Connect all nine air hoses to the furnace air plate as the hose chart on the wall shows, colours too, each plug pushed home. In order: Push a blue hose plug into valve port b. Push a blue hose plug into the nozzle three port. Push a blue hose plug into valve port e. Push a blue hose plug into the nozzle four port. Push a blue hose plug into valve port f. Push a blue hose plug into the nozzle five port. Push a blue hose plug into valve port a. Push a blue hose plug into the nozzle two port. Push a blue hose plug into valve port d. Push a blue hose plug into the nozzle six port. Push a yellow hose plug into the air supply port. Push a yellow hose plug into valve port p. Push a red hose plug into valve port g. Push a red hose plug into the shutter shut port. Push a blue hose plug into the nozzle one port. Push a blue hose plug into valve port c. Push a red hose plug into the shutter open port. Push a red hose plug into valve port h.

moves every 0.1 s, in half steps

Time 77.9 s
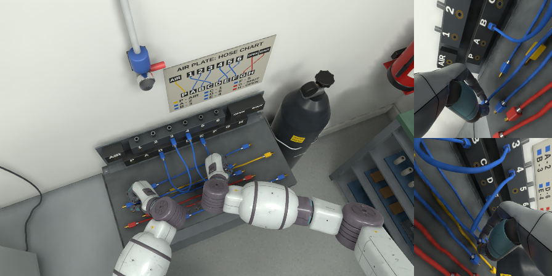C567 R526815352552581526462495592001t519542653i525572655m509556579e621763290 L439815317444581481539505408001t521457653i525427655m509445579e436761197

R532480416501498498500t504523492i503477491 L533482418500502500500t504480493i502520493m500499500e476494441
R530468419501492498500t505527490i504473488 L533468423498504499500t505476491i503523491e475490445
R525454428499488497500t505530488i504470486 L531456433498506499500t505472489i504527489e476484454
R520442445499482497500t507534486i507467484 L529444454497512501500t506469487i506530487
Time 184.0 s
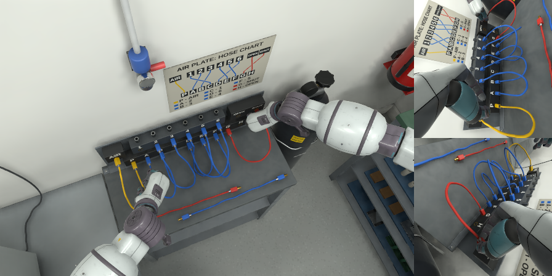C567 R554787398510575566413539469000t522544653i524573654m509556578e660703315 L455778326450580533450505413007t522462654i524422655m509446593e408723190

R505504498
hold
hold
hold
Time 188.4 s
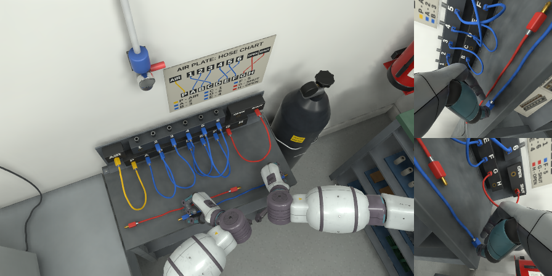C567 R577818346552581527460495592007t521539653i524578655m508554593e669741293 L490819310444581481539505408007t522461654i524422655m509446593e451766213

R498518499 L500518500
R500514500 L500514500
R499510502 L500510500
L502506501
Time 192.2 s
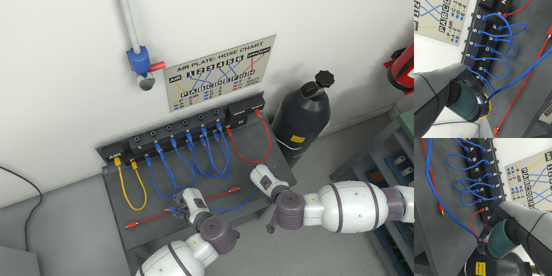C567 R558790340536580547424495565000t520544653i525573655m509556579e674728298 L480790309441580498510505401001t521456653i524427654m509444578e431751208

R424462487499460502500 L448462496500524500500t506467486i506531486
R422460490500460500500 L446460500500526500500t507464484i507534483
R419466491500460500500 L445462504501526498500t507465484i505535482
R417474497499460502500e470482527 L443470507499524497500i506535483
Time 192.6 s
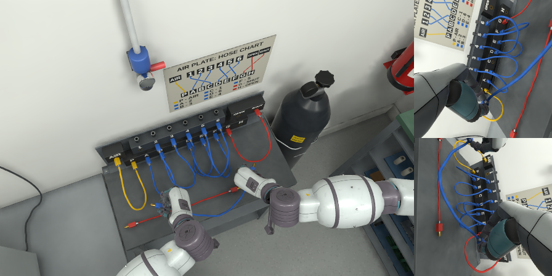C567 R541782338521580556409496541000t520544653i525573655m509556579e669725303 L469782310441580509492505400000t521456653i524427654m509444578e419741198

R413486502497460501500e465482527 L442480511499524497500i507534484e454442454
R410496509497462501500e459486527 L441484519501526498500e459442458
R407504512499462502500e453488526 L440488526501526498500
R406512514499460502500e448488529 L441496528501526498500
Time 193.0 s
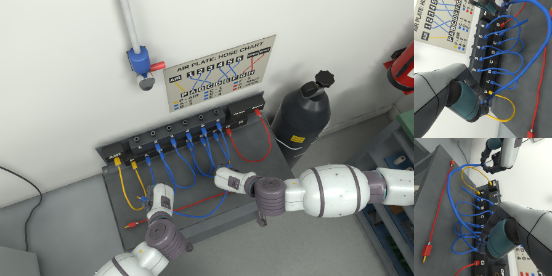C567 R521782340505580559401496514000t520544653i525573655m509556579e660722309 L457779314444581519474504403000t521456653i524427654m509444578e411729189

R405512516499460502500e445484530 L441494530501526498500
R406514519499460502500 L441496530501524498500
R408514519499462502500 L441494530501524498500
R415522524499466502500 L449496525501522498500
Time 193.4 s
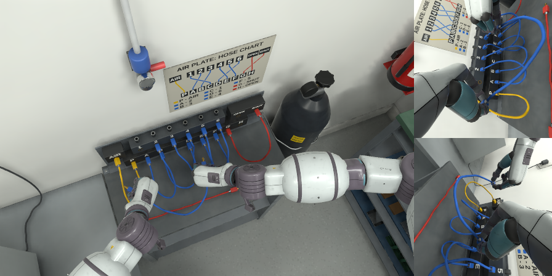C567 R501784343489580559401496486000t520544653i525573655m509556579e647718315 L445778321448581528458504409000t521456653i524427654m509444578e406721184

R424534528497472501500 L457496522500518500500
R438548536497480501500 L471500514500514500500
R452556543499488502500t510536483 L482500508501508498500
R466564547500494500500 L490500504t508467486i506532485
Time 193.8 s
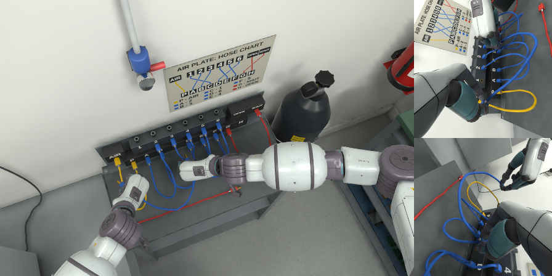C567 R489794351481580556404496474000t521544653i524573655m509556579e633716319 L440778324451581533450505413000t521456653i524427654m509444578e404717182

R476562544 Lt507474490i505526489m500500499
R481554542 Lt506480493i503520493m500500498
R486546535t503536484i507463482 Lt505485495i501516494m500500499
R488536530
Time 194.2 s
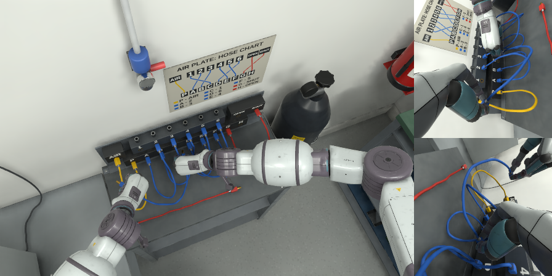C567 R484805359481581556404496473000t522544653i524573655m509556579e624719319 L439778324451581533450505413001t522456653i524426655m509444577e404717182

R490530524 Lm500500501
R493524519e480498503
R494518515
R497510512500500500500
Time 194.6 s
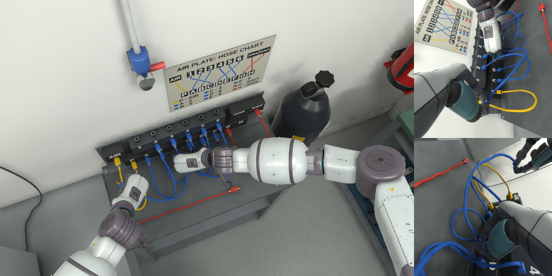C567 R483809362481580556404496473000t520544652i524573655m509556579e620719320 L439778324451581533450505413001t523457653i524426655m509444578e404717182

hold
hold
hold
R496502500498498499500 L500500500
R492502499497496501500
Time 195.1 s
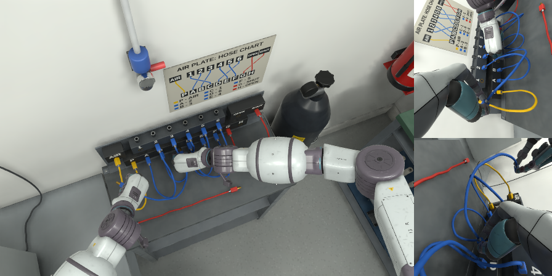C567 R483809362480580556404495472000t520544652i524573655m509556579e619718320 L439777324451581533450505413001t523457653i524426655m509444578e404717182

R487502499497494501500
R490504498498492499500
R488500502500492500500
R490500503500494500500
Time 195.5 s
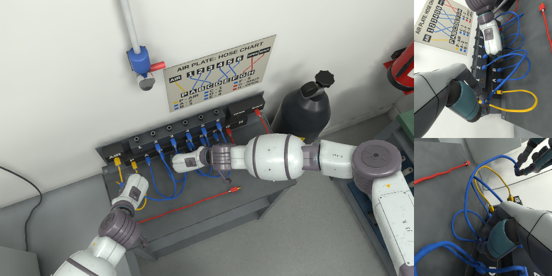C567 R480810362476580555406495467000t520544652i524573655m509556578e616714321 L439777324451581533450505413001t523457653i524426655m509444578e404717182

R491502501498494499500 Lt502484495m500500501
R491498505
R493498508
R494500509
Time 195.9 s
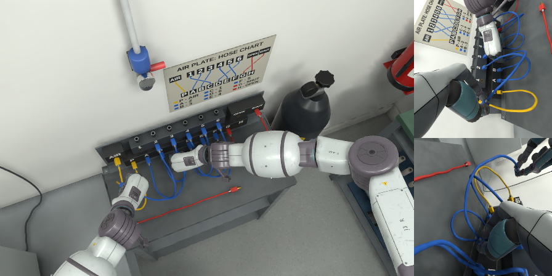C567 R479810363475581554406495465000t520544652i524573655m509556578e613710323 L439778324451581533450505413001t523457653i524426654m509444578e404717182

R496500509
R497502512
R497502514
R494500515
